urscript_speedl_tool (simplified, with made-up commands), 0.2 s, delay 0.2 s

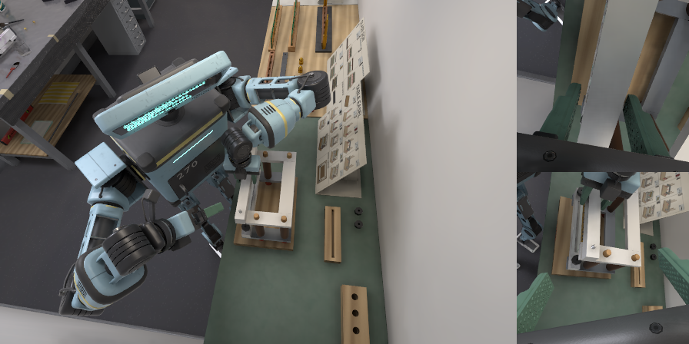R -203 627 264, 39 71 59, 84 -54 9, 110. L -118 820 473, 0 100 0, 99 0 -13, 46. Base. Camera 1084, -8 85 52, 100 9 0

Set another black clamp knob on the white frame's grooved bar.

right: speedl(in_tool([0.000, 0.000, 0.000, 0.00, 0.00, 0.00]), a=5)
right: rq_move(1)
left: speedl(in_tool([-0.003, 0.053, -0.148, 0.00, 0.00, -0.02]), a=5)
left: rq_move(142)
set_base([0.000, 0.000, 0.00])
